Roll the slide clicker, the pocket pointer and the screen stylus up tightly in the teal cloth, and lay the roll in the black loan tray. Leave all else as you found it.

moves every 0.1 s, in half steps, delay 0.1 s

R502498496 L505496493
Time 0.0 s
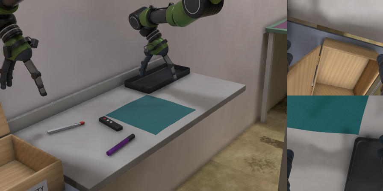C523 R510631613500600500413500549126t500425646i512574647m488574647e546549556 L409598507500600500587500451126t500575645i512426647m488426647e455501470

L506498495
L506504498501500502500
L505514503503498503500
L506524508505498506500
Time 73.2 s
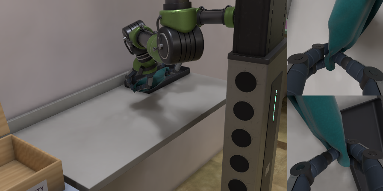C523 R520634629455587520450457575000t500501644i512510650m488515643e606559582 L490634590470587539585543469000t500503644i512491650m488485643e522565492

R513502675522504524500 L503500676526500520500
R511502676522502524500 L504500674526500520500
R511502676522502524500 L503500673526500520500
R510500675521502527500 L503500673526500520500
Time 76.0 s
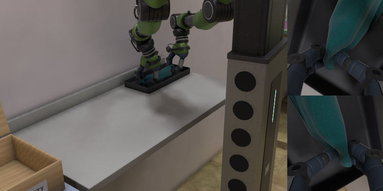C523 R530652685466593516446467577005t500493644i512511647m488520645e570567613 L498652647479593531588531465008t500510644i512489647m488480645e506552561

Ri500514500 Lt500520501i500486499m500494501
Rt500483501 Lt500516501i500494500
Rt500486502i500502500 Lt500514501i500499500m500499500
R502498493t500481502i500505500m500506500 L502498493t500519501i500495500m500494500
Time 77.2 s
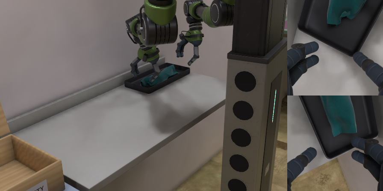C523 R547634677466592517446466577052t500464645i512533647m488533646e575567600 L496636625480593532588531465052t500536645i512467646m488467646e510564533

R579452439 L497446319
R538476468t500501500 L498450337
L498466391
L500482446
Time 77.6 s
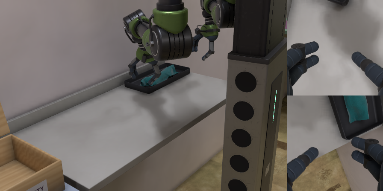C523 R560627667465591520447463576051t500465645i512533647m488533646e575565584 L495628599480593532588531465050t500535645i512467646m488467646e516567505

hold
hold
hold
hold
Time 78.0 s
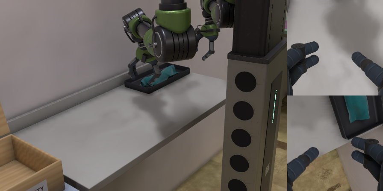C523 R560627668465592520447463576050t500466645i512533647m488533646e575565583 L495626592480593531588531465050t500535645i512467646m488467646e518567499

hold
hold
R503498497 L500500497
hold
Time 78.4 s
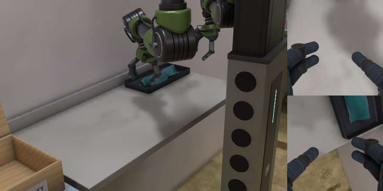C523 R560627667465592520447463576050t500466645i512533647m488533646e575565584 L495626592479593531588531465050t500535645i512467646m488467646e518567499

L500500497
hold
hold
hold
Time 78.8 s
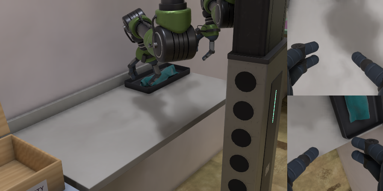C523 R560626667465592520447463576050t500466645i512533647m488533646e575565583 L495626592480593531588531465050t500535645i512467646m488467646e519567499

hold
hold
hold
hold
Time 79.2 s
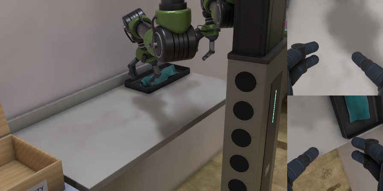C523 R560626667465592520447463576050t500466645i512533647m488533646e575565583 L495626592479593531588531465050t500535645i512467646m488467646e519567499

done
